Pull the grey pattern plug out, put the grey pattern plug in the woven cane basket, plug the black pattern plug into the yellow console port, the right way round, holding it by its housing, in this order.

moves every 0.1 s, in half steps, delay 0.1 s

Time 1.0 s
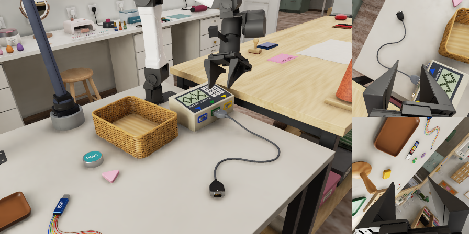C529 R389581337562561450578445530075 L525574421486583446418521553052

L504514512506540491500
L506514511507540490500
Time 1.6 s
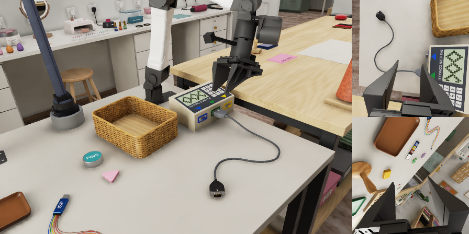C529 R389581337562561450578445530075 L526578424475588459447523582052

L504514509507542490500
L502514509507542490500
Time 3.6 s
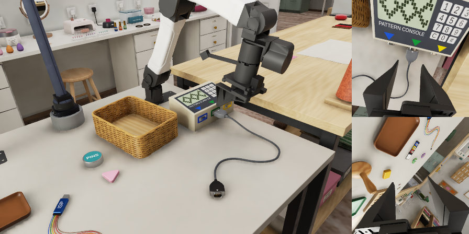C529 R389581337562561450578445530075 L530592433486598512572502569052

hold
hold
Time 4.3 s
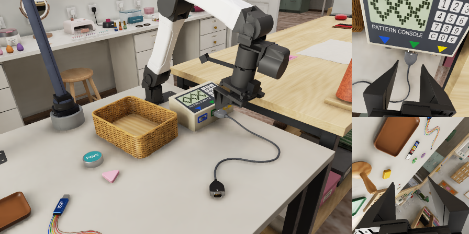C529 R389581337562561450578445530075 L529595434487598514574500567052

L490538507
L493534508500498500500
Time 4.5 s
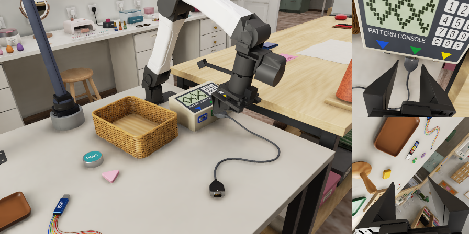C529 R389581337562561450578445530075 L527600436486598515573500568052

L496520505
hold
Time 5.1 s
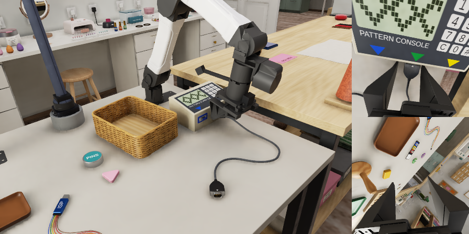C529 R389581337562561450578445530075 L527604436486598514573500569047

L496502498500498503469
hold
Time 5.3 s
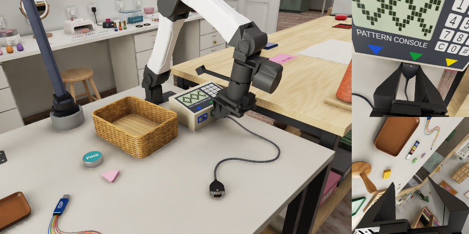C529 R389581337562561450578445530075 L528604436488598514573499568031

hold
L521500474488498491500
L544500446477500480500
L568500425466500468500
L594498403456500458500
L616496378444500447500
L639494356434502437500
L652490340429502431500
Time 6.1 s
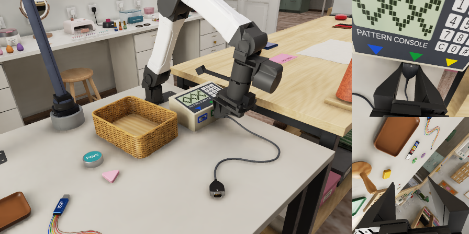C529 R389581337562561450578445530075 L528604436489598513573499568031

L663486328424502427500
L671482316422502424500
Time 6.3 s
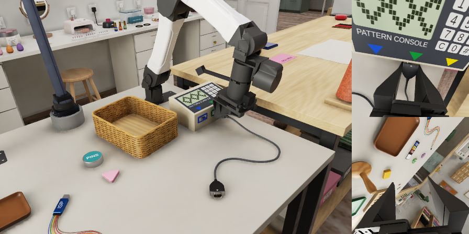C529 R389581337562561450578445530075 L528604435489599513573499568031

L676480309418502422500
L656478332426502430500
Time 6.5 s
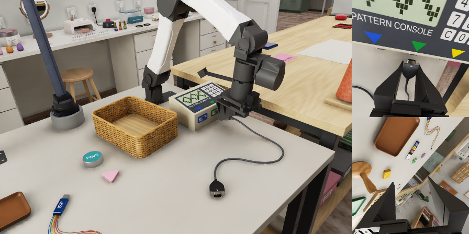C529 R389581337562561450578445530075 L531604432494599508573499568031

hold
hold
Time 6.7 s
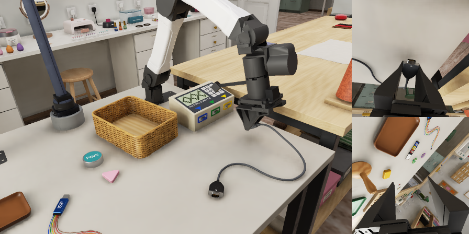C529 R389581337562561450578445530075 L549603414520596481573498569031

L509490478
hold
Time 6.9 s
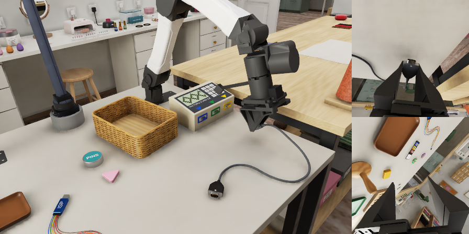C529 R389581337562561450578445530075 L550603413523595479573498569031

L502480483494500499500
L501460484496500501500
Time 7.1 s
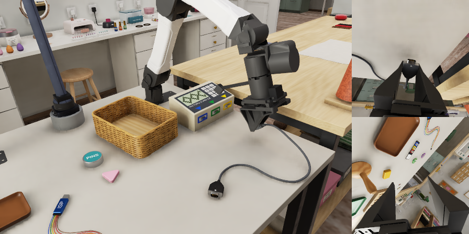C529 R389581337562561450578445530075 L550602413523595479573498569031

L484442489498498504500
L454434500502496506500
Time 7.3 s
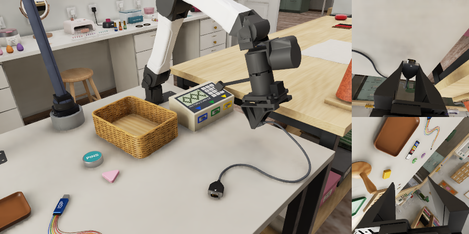C529 R389581337562561450578445530075 L550598412523595479573498569031

L419438506505494506500
L394448513505494506500
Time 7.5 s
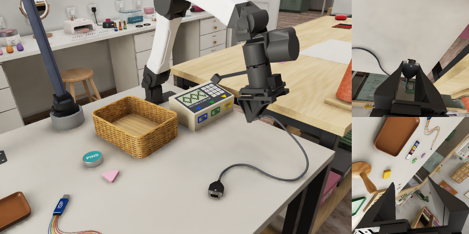C529 R389581337562561450578445530075 L545593412520596481572499570031

L382466517505494506500
L379484520508492507500
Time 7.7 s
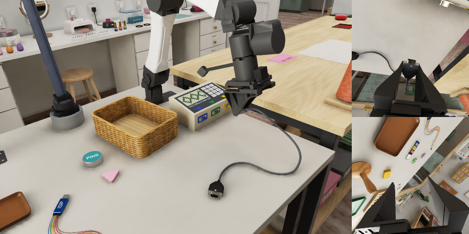C529 R389581337562561450578445530075 L535589413519597482570499571031

L380492521509492508500
L381494523509492508500
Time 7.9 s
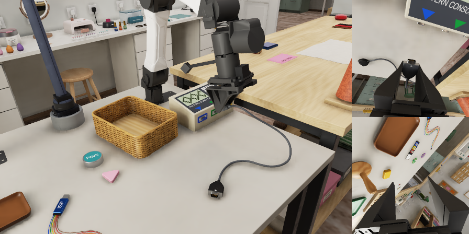C529 R389581337562561450578445530075 L523588415516598485569499573031

L380492524508492507500
L377490521508492507500
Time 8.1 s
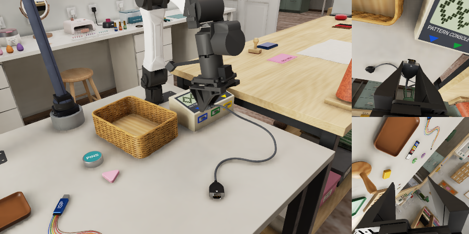C529 R389581337562561450578445530075 L515587416514598488567500574031

L379492520508492507500
L379494520508492507500
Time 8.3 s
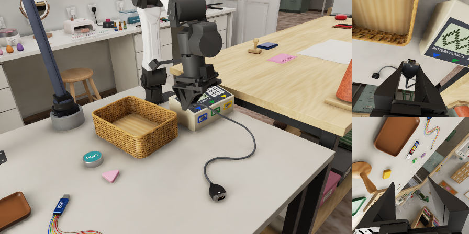C529 R389581337562561450578445530075 L503587418512599490566499575031

L380498521509492508500
L380500524509494508500
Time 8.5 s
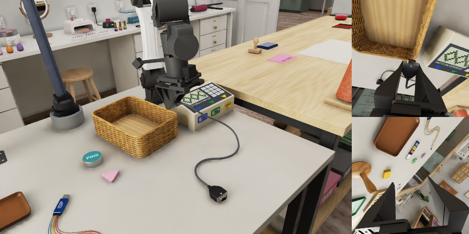C529 R389581337562561450578445530075 L489586420509599494563499577031

L385510525509494506500
L389524527508492507500
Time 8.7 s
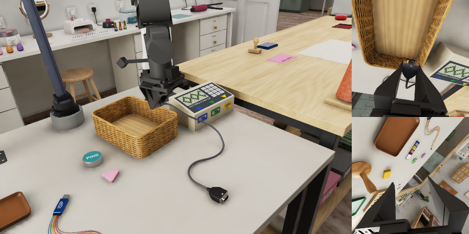C529 R389581337562561450578445530075 L478586422506600497562499579031

L410546524508492507500
L443570518508492507500
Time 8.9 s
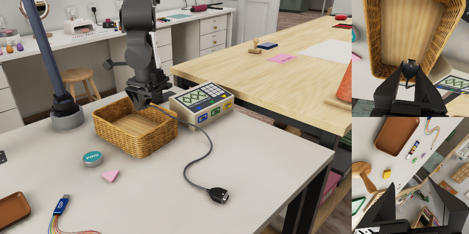C529 R389581337562561450578445530075 L470588424505600499561498580031

L473580511506494505500
L490574507505496506500
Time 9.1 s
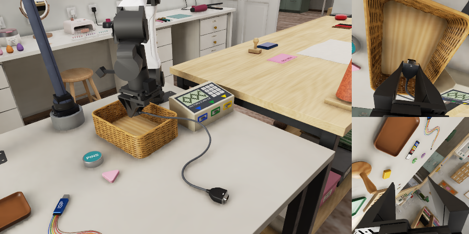C529 R389581337562561450578445530075 L464594426503600501558497581031

L498564504
L498554504
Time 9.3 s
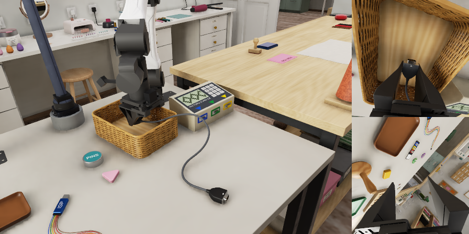C529 R389581337562561450578445530075 L463603426501600503557497582031

L498540504503500500515
L498522504
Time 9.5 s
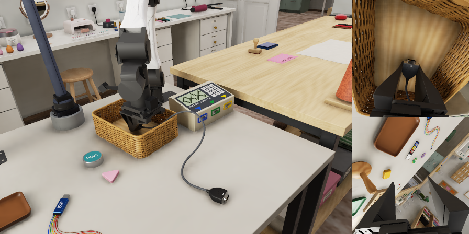C529 R389581337562561450578445530075 L463606426501600503557497582031

L501510502501500502500
L501506502
